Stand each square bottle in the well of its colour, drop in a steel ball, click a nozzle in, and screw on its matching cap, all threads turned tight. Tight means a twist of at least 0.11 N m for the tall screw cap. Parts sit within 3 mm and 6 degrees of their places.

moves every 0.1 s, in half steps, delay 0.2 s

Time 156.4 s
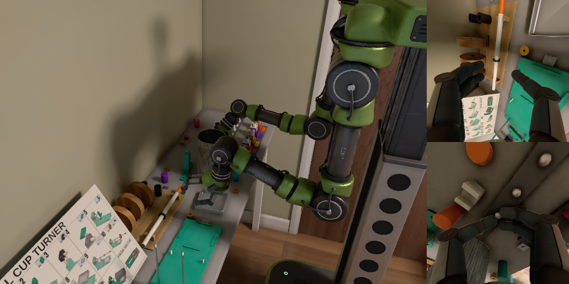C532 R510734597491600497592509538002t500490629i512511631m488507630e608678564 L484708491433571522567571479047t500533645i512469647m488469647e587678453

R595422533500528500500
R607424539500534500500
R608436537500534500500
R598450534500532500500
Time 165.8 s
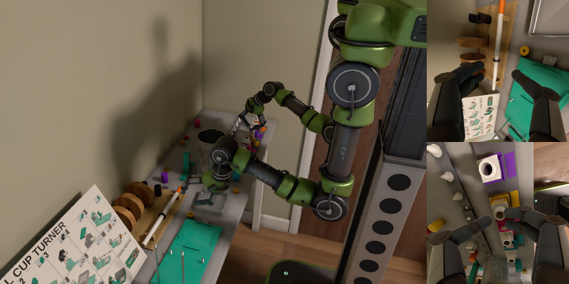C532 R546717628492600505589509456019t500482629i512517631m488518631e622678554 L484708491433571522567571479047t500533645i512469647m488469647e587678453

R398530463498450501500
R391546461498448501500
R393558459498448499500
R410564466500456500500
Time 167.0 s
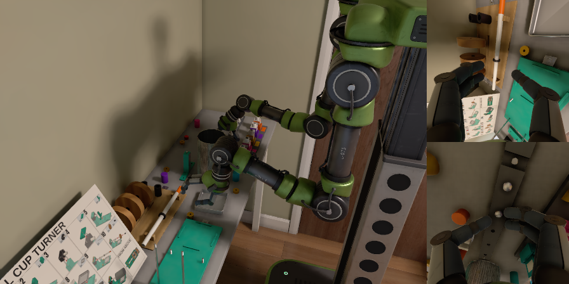C532 R516736617492600499600508503019t500482629i512517631m488518631e608677567 L484708491433571522567571479047t500533645i512469647m488469647e587678453

hold
hold
hold
R502500501t500504500i500496500m500495500
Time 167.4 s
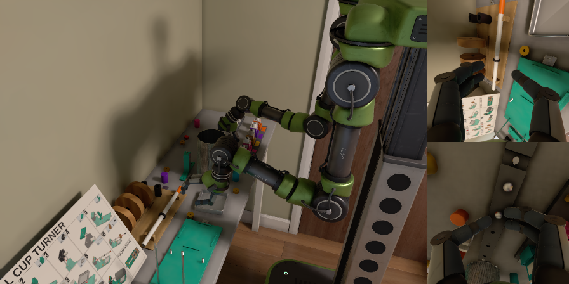C532 R516737617491600499600509504019t500482629i512517631m488518631e608677567 L484708491433571522567571479047t500533645i512469647m488469647e587678453

R502500501502500501500t500505500i500495500
Rt500505500i500495500m500494500
Rt500505500i500495500m500494500
Rt500505500i500495500m500495500
Rt500505500i500495500m500495500
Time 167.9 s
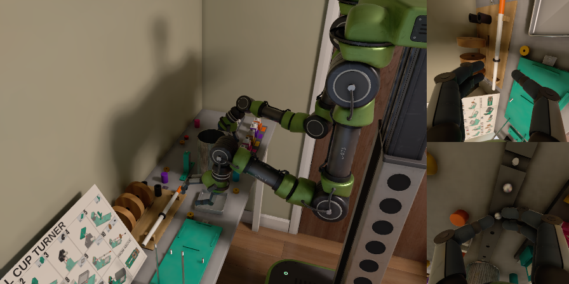C532 R516737617491600500600509504009t500487629i512513631m488513631e608677566 L484708491433571522567571479047t500533645i512469647m488469647e587678453

Rt500501500i500500499m500494500
Rt500501499i500498499m500499499
Rt500502498i500497498m500500499
R502498499m500500499
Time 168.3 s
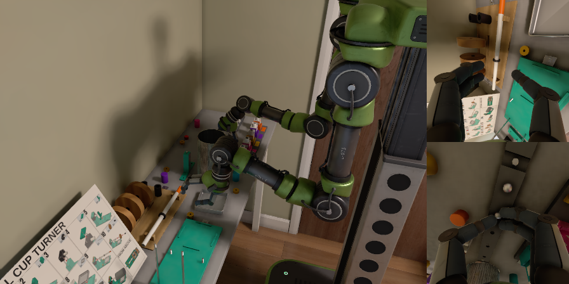C532 R516737617491600500600509504002t500490630i512511631m488506631e608677566 L484708491433571522567571479047t500533645i512469647m488469647e587678453

R502494499
R502488501500502500500
R505472504500504500500
R514454510500508500500
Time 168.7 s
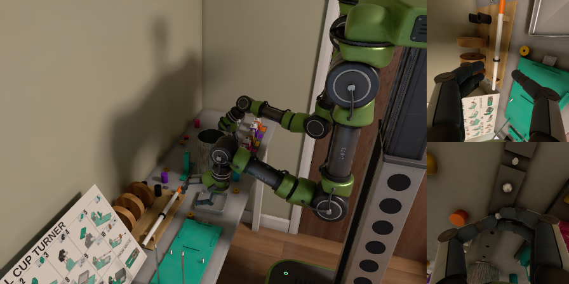C532 R516737617491600500600509504002t500490629i512511631m488506630e608677566 L484708491433571522567571479047t500533645i512469647m488469647e587678453

R534440527498518499500
R558430545499532498500
R578428559499544498500
R592432568499552498500
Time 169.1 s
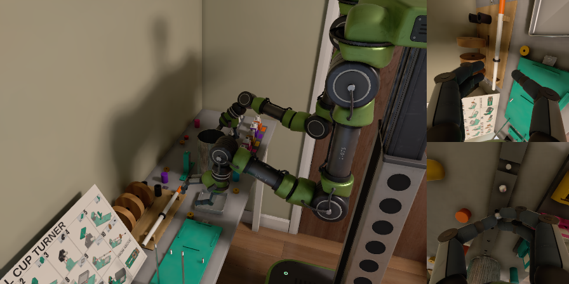C532 R518731619491600500600509500002t500490629i512511631m488506630e609678566 L483708491433571522567571479047t500533645i512469647m488469647e587678453

R601438573499556498500
R605446574500558500500
R600458570502556501500
R592470563504550501500
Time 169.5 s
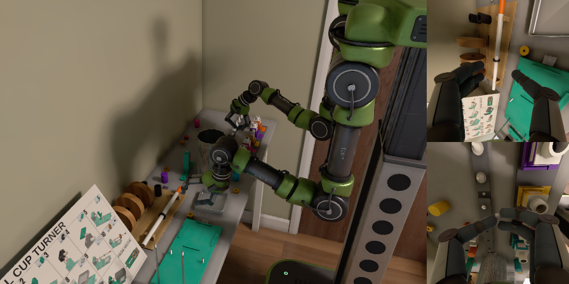C532 R535718632493600501594507468002t500490629i512511631m488506630e614678563 L484708491433571522567571479047t500533645i512469647m488469647e587678453

R573492549504540499500
R552512535502528499500
R530526519502516499500
R514532508
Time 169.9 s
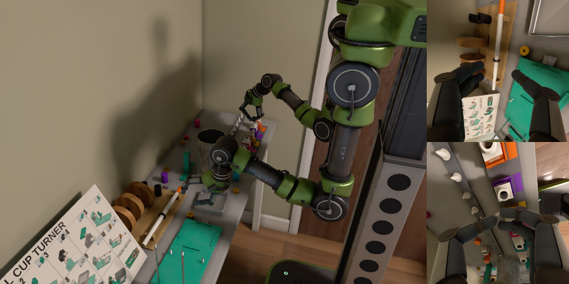C532 R549714642492600505582509443002t500490629i512511631m488506630e617678560 L484708491433571522567571479047t500533645i512469647m488469647e587678453

R506528502
R502518499
hold
Rt500501500i500496498
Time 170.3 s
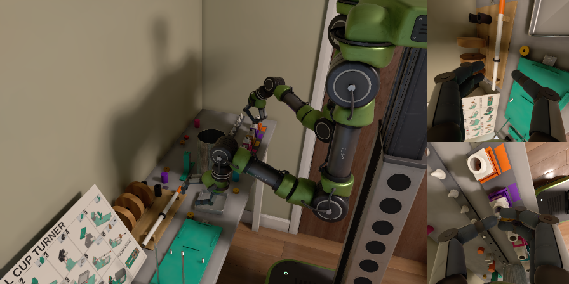C532 R552719644493600505579509439002t500490629i512511631m488506630e617678559 L484708491433571522567571479047t500533645i512469647m488469647e587678453

hold
hold
Ri500498499
Rt500500499i500501500
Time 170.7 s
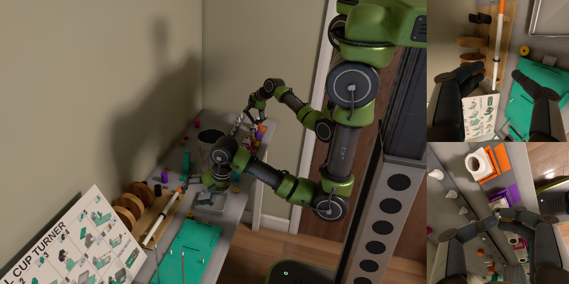C532 R552719644493600506579509439002t500490629i512511631m488506630e618678559 L484708491433571522567571479047t500533645i512469647m488469647e587678453

Rt500499500i500502500m500502500
Rt500497500i500503500m500503500
Rt500495500i500504500m500505500
Rt500493500i500505499m500510500
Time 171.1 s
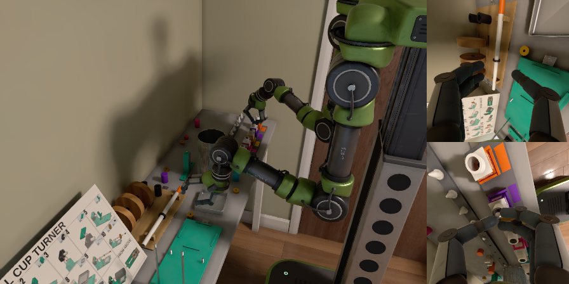C532 R552719644493600506579509439003t500490629i512512631m488506630e618678559 L484708491433571522567571479047t500533645i512469647m488469647e587678453

hold
Rm500506501
Rt500498500i500501500
R502500499
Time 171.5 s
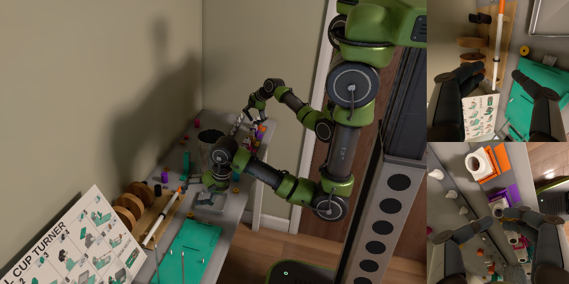C532 R552719644493600506579509439017t500483629i512517630m488516630e617678559 L484708491433571522567571479047t500533645i512469647m488469647e587678453

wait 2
R501496498
R501492498
R497484497500498500500
R489474495499494502500
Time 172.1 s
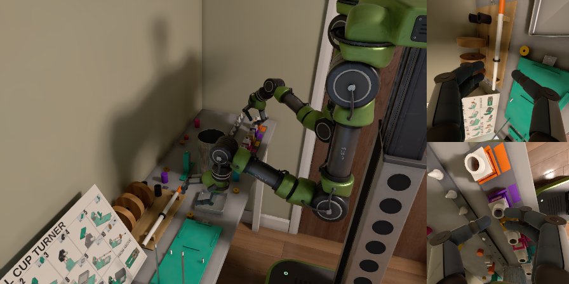C532 R552719644493600506579509439019t500481629i512517630m488517631e618678559 L484708491433571522567571479047t500533645i512469647m488469647e587678453

R471474487499486502500
R442486476500474500500
R417508464500462500500
R396528456500450500500
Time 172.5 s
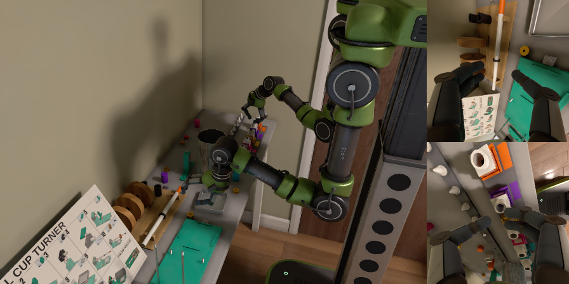C532 R549716642492600505582509443019t500481629i512517630m488517631e616678561 L484708491433571522567571479047t500533645i512469647m488469647e587678453

R389546452499446502500
R390558450499448502500
R409564456499456502500
R435568466499468502500
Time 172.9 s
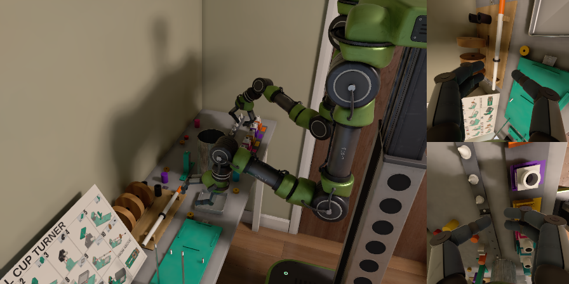C532 R531721635492600503594508468019t500481629i512517630m488517631e610678566 L484708491433571522567571479047t500533645i512469647m488469647e587678453

R461562478499480502500
R483554488
R493538496
R501524498
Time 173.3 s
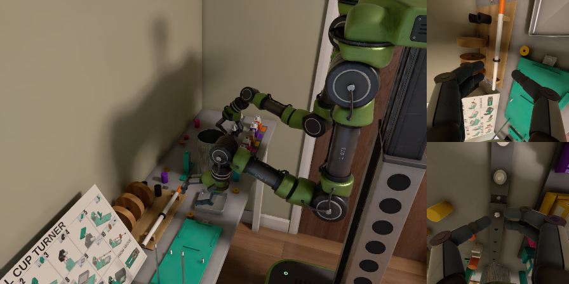C532 R520733630492600501599509486019t500481629i512517630m488517631e606677569 L484708491433571522567571479047t500533645i512469647m488469647e587678453

hold
R502504499
hold
hold
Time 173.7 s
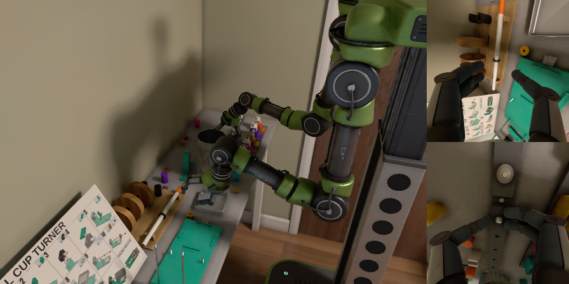C532 R520737630491600501599509487019t500481629i512517630m488517631e606677569 L484708491433571522567571479047t500533645i512469647m488469647e587678453

hold
Rt500505500i500495500m500495500
R502498501
Rm500495500
R502498501502498499500t500505500i500495500m500495500
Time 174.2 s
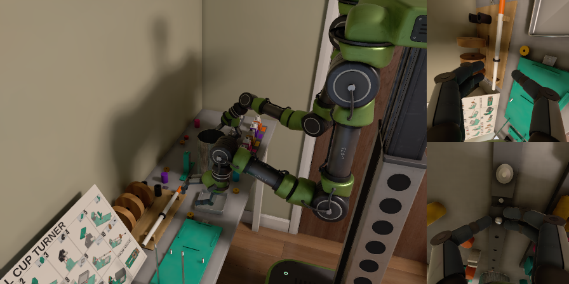C532 R520737630491600501599509486015t500483629i512516630m488515631e606677569 L484708491433571522567571479047t500533645i512469647m488469647e587678453

Ri500495500m500495500
Rt500505500i500495500m500495500
R502498499500500500500t500499500i500495500m500501499
Rt500499500i500495500m500501499
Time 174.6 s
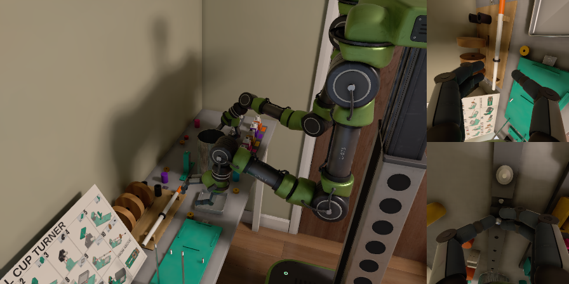C532 R520737630492600502599509487004t500489629i512509630m488510632e606677569 L484708491433571522567571479047t500533645i512469647m488469647e587678453

Rt500502499i500500499m500497498
Ri500501499
R501494498
R502486501m500496499
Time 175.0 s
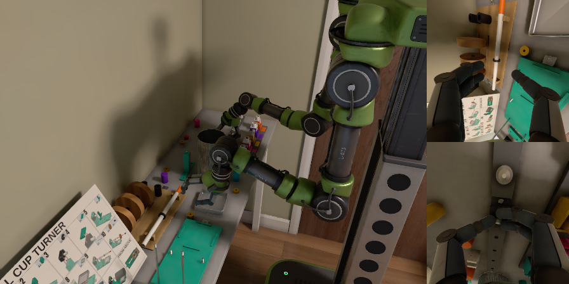C532 R520737630492600501599509487003t500489629i512506630m488511631e606677569 L484708491433571522567571479047t500533645i512469647m488469647e587678453

R509470505500504500500
R519452514500510500500m500496498
R540438533500520500500
R563428555500532500500
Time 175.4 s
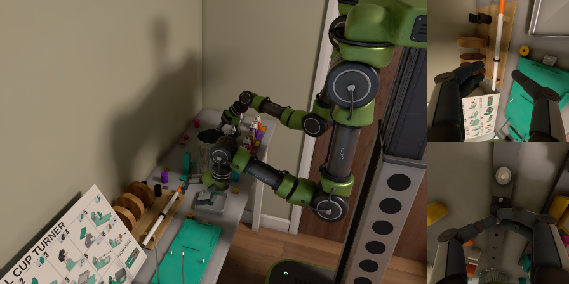C532 R521733631492600502599509485002t500490629i512507630m488510632e607677569 L484708491433571522567571479047t500533645i512469647m488469647e587678453

R585428572500542500500
R598432582500550500500
R605440588501554498500
R608448591501556498500
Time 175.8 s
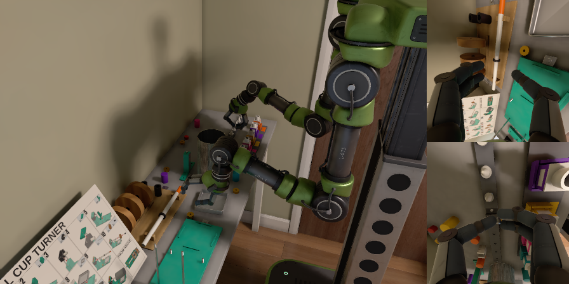C532 R533721642492600503593509464002t500490629i512507630m488510632e610677568 L484708491433571522567571479047t500533645i512469647m488469647e587678453

R605458586500554500500
R599470580502550501500
R583490565502540501500
R563508548501530498500
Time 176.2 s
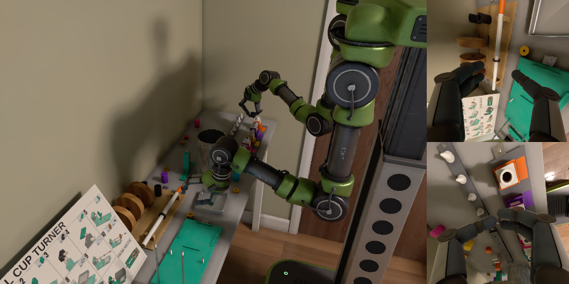C532 R551714657493600505577509437002t500490629i512507630m488510632e611677570 L484708491433571522567571479047t500533645i512469647m488469647e587678453

R537526528501518498500
R517534513
R507530504
R502520499
